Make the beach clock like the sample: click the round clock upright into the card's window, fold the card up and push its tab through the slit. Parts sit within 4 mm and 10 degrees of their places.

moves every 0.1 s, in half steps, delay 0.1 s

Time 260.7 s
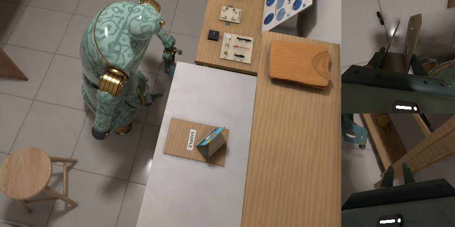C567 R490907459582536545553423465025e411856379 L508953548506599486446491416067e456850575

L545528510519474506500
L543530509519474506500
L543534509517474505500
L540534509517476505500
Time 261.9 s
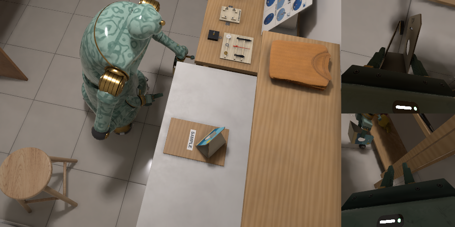C567 R490907459582536545553423465025e411856379 L524966551500600510478510403067e472863556

L502540507500496500500
L500544506
L500546506
L500546506
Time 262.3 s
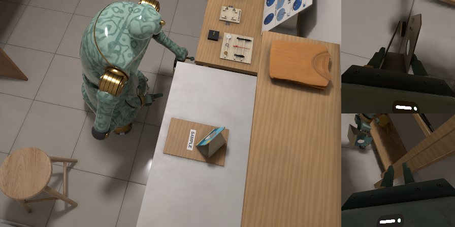C567 R490907459582536545553423465025e411856379 L525975553500599510480510403067e481864551

L499538504
L497526503
L499514502
hold
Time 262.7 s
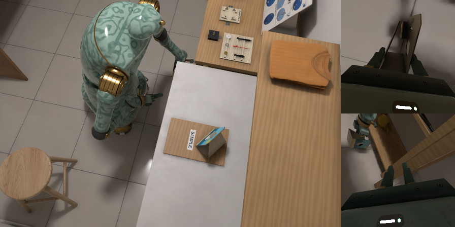C567 R490907459582536545553423465025e411856379 L525983554500599510480510403067e490865546

hold
L499498502500500500496
hold
hold
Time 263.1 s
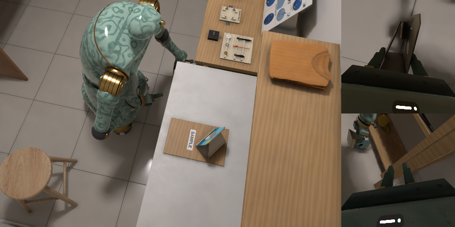C567 R490907459582536545553423465025e411856379 L525983554500599510480510403064e490865546

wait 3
L502498501
L503498500
L503498500498498499500
hold
L502498501
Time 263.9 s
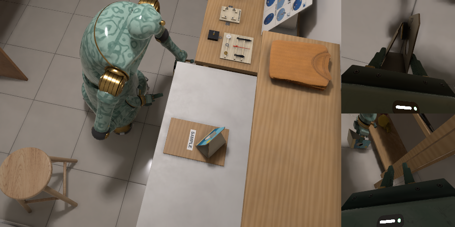C567 R490907459582536545553423465025e411856379 L525983554501600510481510402064e490864546

hold
L500498500500500500496
L500500500
hold
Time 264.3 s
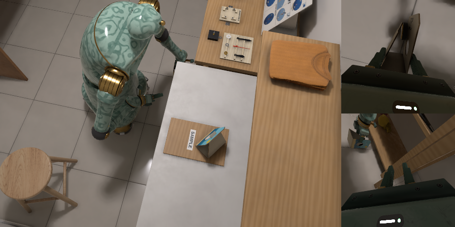C567 R490907459582536545553423465025e411856379 L525983554501600510481509402060e490864546

hold
hold
L497498500500500500495
hold
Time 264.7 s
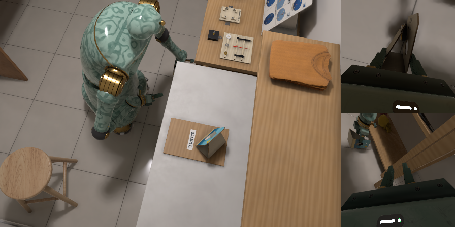C567 R490907459582536545553423465025e411856379 L525983554501600510481509402058e490864546

L500498500500500500495
L503500500
hold
hold
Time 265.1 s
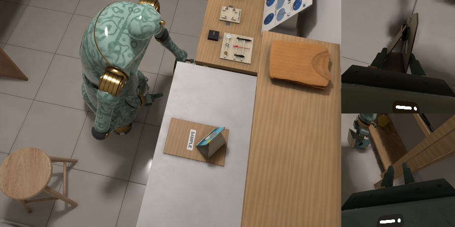C567 R490907459582536545553423465025e411856379 L525983554500600510481509402058e490864546

hold
hold
L498492499
L498484499
L499472502
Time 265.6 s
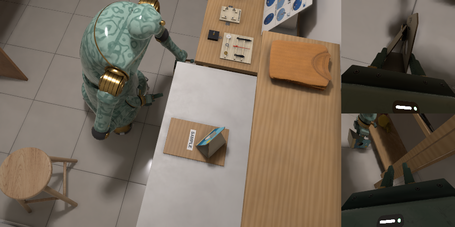C567 R490907459582536545553423465025e411856379 L525982554500600510481509402058e487865547

L495460503
L488442505
L483430507
L481422507
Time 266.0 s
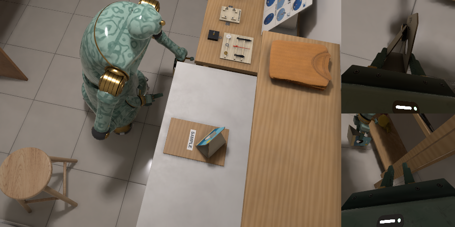C567 R490907459582536545553423465025e411856379 L524972555500600510481510402058e473863557

L482424505
L485436505
L488452505500500500500
L495474503
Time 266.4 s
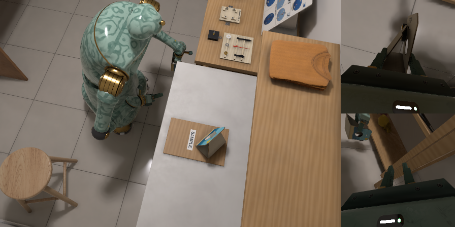C567 R490907459582536545553423465025e411856379 L520957556500600509481509402058e462859564

L499492502
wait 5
L498500499
hold
hold
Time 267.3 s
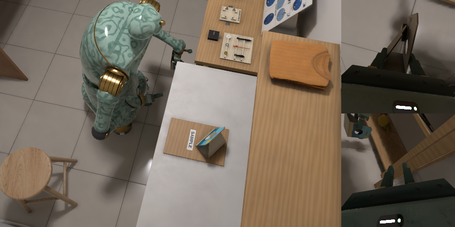C567 R490907459582536545553423465025e411856379 L519955556500600509481509402058e462858564

L500500500
hold
R500496500 L501496498
R500490500501500498500e495492503 L503490500e499492502
R500484500e492484506 L503484500e499486502
R500476500498500499500e492478506 L502476501e499478502
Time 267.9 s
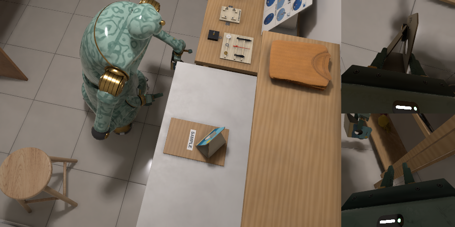C567 R490906459582535545553423465025e410854379 L520954556501600509481509402058e462857564

R501468498498500499500e492470506 L501468498500500497500e497472500
R500460500e490462505 L501460498e494466500
R499454502e490460505 L500454500e494462500
R500448500e489458504 L499448502e495460503
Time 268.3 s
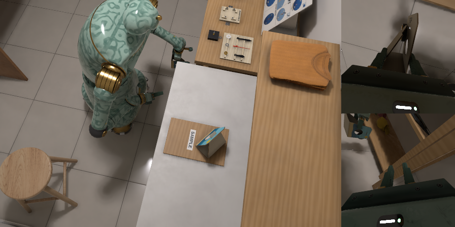C567 R490898459582535545552422465025e409847380 L520947556502600509481509402058e461850565

R500444500e490456502 L500444500e493460505
R500450500e492458503 L500450500e496460502
R500458500e493460505 L500458500e498462499
R499460502e495460503 L500460500e498464496
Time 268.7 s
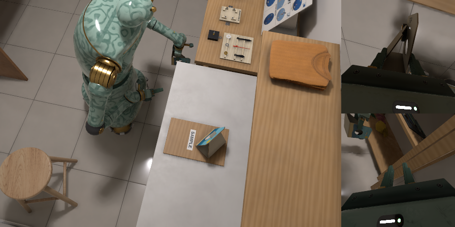C567 R490887459582535545552422465025e407838381 L520936556502600509481509402058e460841565

R499458502e495460503 L501458498e497462497
R500456500e495458503 L500454500e497460500
R500456500498500499500e496458502 L499454502e497460500
R500456500e496458502 L499456502e497460497
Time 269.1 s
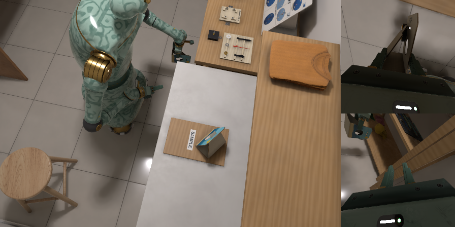C567 R490878459582535545552422465025e406829381 L520927556502600509481509402058e459833565

R500460500e495458503 L500460500e500462497
R500456500e495458503 L500458500e498460499
R499456502e496458502 L500456500e498460499
R497460500e496458502 L498458499e497460497
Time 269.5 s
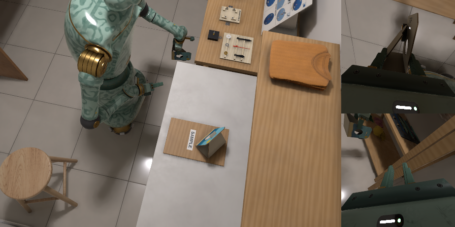C567 R490869459582535545552422466025e405820382 L521918556502600509481509402058e459825564

R498460499e497458503 L498460499e498460496
R500458500e496456502 L500456500e497460497
R500456500e497456503 L499456502e498458499
R499456502e496456502 L497456500e498458499
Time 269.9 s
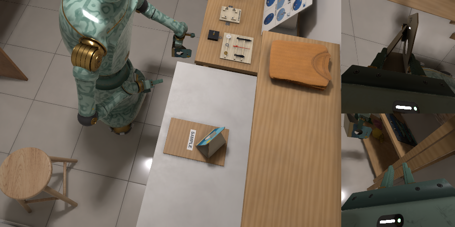C567 R490860459582535545552422466025e404811383 L521909556502600509481510402058e459816564

R499458502e497456503 L498458499e500458497
R500458500e497456503 L500456500e500458497
R498456499e497456500 L500456500e500458497
R497456500e497456500 L499456502e497458497
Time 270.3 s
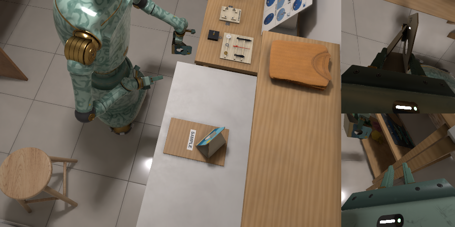C567 R490851459583535545552422465025e403802383 L520900556502600509481510402058e458807563

R499456502e499456502 L497456500e498458496
R500460500e497456503 L500458500e501458496
R500458500502500501500e499456502 L500458500e501458496
R500456500e497456500 L500456500e500458497
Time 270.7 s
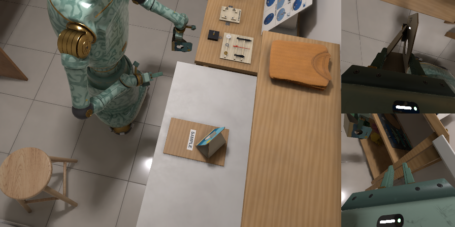C567 R490842459582535545552422465025e403792384 L520891556502600509481510402058e458798563

R500458500e499456502 L499456502e500458497
R497460500e497456503 L497458500e501458496
R499458502e497456503 L498458499e503456497
R499460502e497456503 L497460500500500503500e504456495
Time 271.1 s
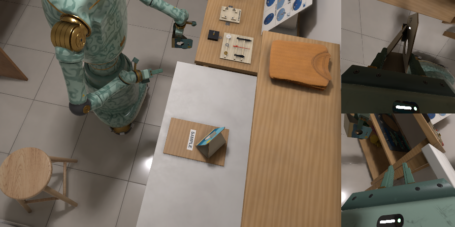C567 R490833459582535545552422465025e403783384 L520882556502600509481509402058e458789562

R499464502e499458504 L499462502e505458494
R500470500e498460506 L499468502e505458491
R500476500e498468506 L500476500e504466493
R498484499e499480502 L498484499e501480496
